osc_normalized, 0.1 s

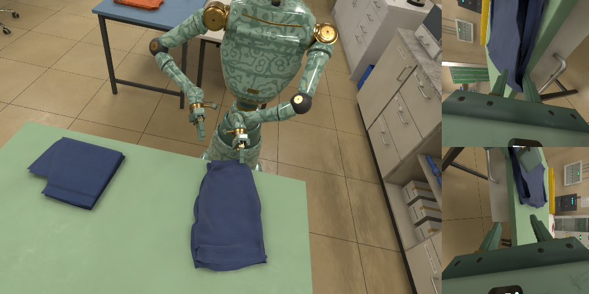R 406 -199 852, 80 37 -47, 46 14 88, 60. L 483 -2 817, 89 19 -41, -39 -12 -91, 32. Base. Camera 1276 -112 1756, -68 1 -74, -14 98 14

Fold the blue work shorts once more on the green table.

[0.000, 0.000, 0.000, 0.000, 0.000, 0.000, -0.10, 0.003, -0.003, 0.006, 0.000, 0.000, 0.000, 0.51, 0.000, 0.000, 0.000]
